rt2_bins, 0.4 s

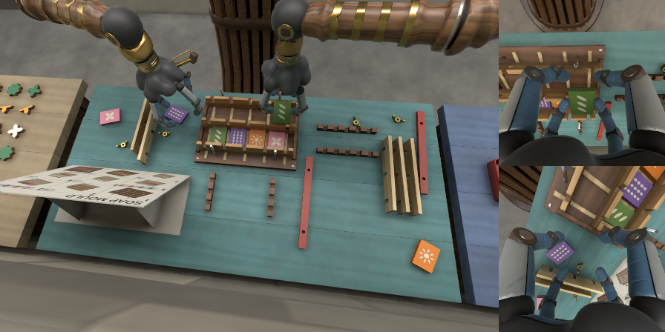R 395 -194 930, 7 14 -99, 96 -28 3, 96, tips 0 -57 179, 58 0 179, 0 58 179, -57 0 179. L 353 128 937, 2 1 -100, -70 72 -1, 72, tips 0 45 178, 45 0 178, 2 -47 179, -46 3 179. Base. Camera 804 115 1604, -32 -9 -94, -11 99 -6

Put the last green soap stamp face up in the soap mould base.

0 118 116 110 134 144 29 130 128 128 128 128 128 128 128 128 128 128 128 128 113 119 117 128 128 129 181 128 128 128 128 128 128 128 128 128 128 128 128 128 128 128
